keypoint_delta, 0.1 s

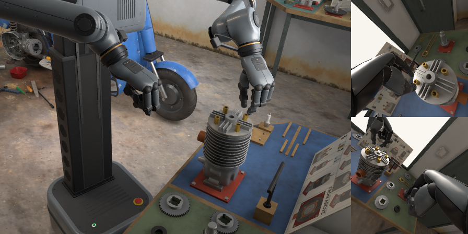R -28 460 714, 12 99 -6, 88 -14 -46, 0, tips 24 44 81, 23 47 124, 6 44 75, -13 41 67. L 243 490 823, 0 100 1, -47 -1 88, 8, tips 17 -29 124, 25 -63 125, 6 -44 75, -13 -40 67. Base. Camera 755, 5 55 83, 100 -9 0

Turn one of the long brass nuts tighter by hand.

R500500500t499500499i500500500m500499500r500500500 L501502499502499497497499504t500500499i500500500m500500500r500500499 B500500500
